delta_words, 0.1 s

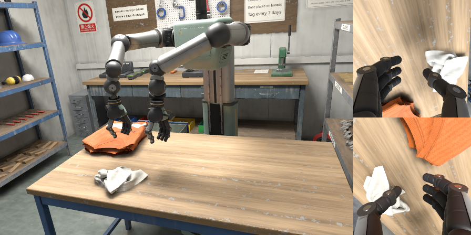R -317 491 1233, 1 100 -1, 68 0 74, 40, tips 0 -30 144, 23 29 146, 0 28 146, -23 28 146. L -125 486 1122, -10 99 -10, -67 -14 -73, 41, tips 0 30 145, 23 -28 147, 0 -29 147, -23 -29 147. Base. Camera 1449, -3 33 94, 100 8 0

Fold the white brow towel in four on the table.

R up 1 tipaway 0 open 1t500500500i500500500m500500500r500500500 L right 1 up 1 tipaway 0 close 1t500500500i500500500m500500500r500500500 B537506495
